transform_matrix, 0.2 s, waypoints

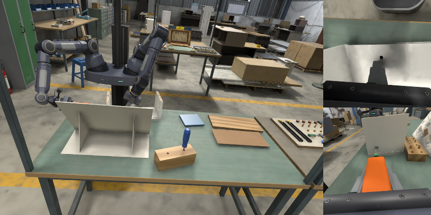R 498 -122 47, -22 93 -29, 97 23 0, 42. L 447 144 31, 8 -42 -90, 0 91 -42, 0. Base. Camera 1526 305 682, -87 6 -49, 1 99 11
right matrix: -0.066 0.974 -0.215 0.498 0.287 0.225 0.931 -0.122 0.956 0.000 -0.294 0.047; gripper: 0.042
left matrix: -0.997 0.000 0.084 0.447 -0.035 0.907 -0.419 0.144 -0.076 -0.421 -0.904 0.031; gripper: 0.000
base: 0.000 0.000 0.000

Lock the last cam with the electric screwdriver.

right matrix: -0.065 0.974 -0.215 0.498 0.285 0.225 0.932 -0.118 0.956 -0.001 -0.292 0.047; gripper: 0.032
left matrix: -0.996 0.000 0.090 0.448 -0.037 0.911 -0.410 0.144 -0.082 -0.412 -0.907 0.017
